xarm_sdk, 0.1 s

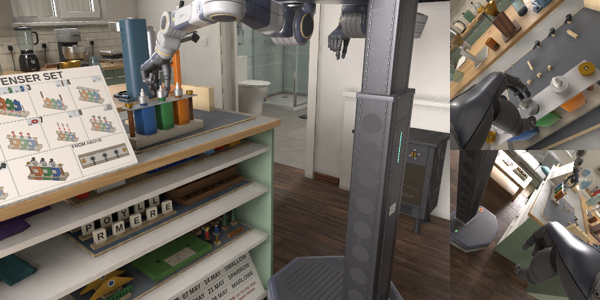R 270 -438 1094, 0 0 -100, -4 100 0, 18, tips 15 24 124, 15 70 126, 7 43 74, -10 40 66, -21 39 59. L 452 409 1040, -1 0 -100, -100 -2 1, 37, tips 14 -21 124, 24 -73 125, 6 -72 126, -10 -40 62, -22 -39 58. Base. Camera -574 1143 1247, 67 -67 -32, -71 -70 -3
right.set_servo_cartesian([269.6, -438.0, 1093.6, 179.9, -0.1, -177.7])
right.set_gripper_position(160)
right.move_thumb(15.0, 23.9, 124.0)
right.move_index(14.9, 70.5, 125.6)
right.move_middle(6.5, 43.4, 74.5)
right.move_ring(-9.7, 39.9, 66.0)
right.move_little(-21.1, 39.4, 59.4)
left.set_servo_cartesian([451.6, 408.6, 1039.8, 179.5, 0.3, -88.9])
left.set_gripper_position(328)
left.move_thumb(14.5, -20.7, 124.3)
left.move_index(24.3, -73.0, 125.5)
left.move_middle(6.5, -72.5, 125.6)
left.move_ring(-9.8, -40.3, 62.3)
left.move_little(-21.7, -39.2, 57.8)
base.move(0.0, 0.0, 0.0)

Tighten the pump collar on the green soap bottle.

right.set_servo_cartesian([269.9, -438.2, 1093.9, 179.9, -0.1, -177.7])
right.set_gripper_position(159)
right.move_index(14.9, 70.9, 126.0)
right.move_middle(6.5, 43.4, 74.6)
right.move_ring(-9.8, 39.9, 65.9)
right.move_little(-20.9, 39.4, 59.4)
left.set_servo_cartesian([452.1, 407.4, 1040.4, 179.5, 0.3, -70.4])
left.move_thumb(14.6, -20.5, 124.3)
left.move_ring(-9.9, -41.2, 64.8)
left.move_little(-21.4, -39.4, 59.1)
base.move(-0.1, 0.0, 0.0)
